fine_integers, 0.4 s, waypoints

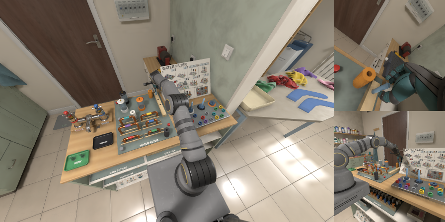R 720 -11 946, 0 0 -100, 97 -25 0, 30, tips 13 18 104, 18 61 105, 4 61 105. Base. Head -19 51. Camera 12 134 1542, 60 -20 -78, -32 -95 0
72017,-1098,94590,-24867,-19164,-14,3009,1305,1805,10385,1794,6057,10489,367,6090,10499,0,0,0,-3296,8900

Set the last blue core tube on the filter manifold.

72002,-1151,92900,-24870,-19175,-19,3020,1318,1780,10387,1820,5995,10490,368,6083,10503,-3,0,1,-3290,8900
